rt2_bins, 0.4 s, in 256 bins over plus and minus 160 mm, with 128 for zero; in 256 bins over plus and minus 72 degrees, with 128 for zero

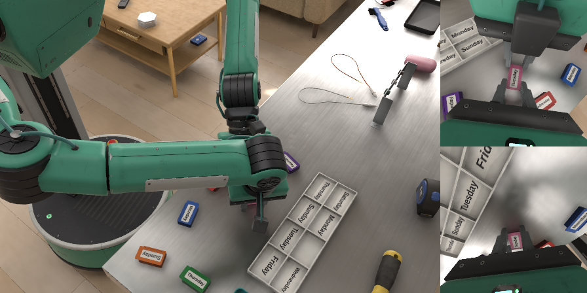R 725 -183 18, -11 17 -98, -84 -55 0, 27. L 695 -137 18, 32 -48 -81, -84 -54 -1, 30. Camera 858 -608 727, -29 58 -76, 90 43 -1

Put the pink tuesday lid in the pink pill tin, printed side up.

0 140 109 128 128 128 128 207 128 128 128 128 128 128 201
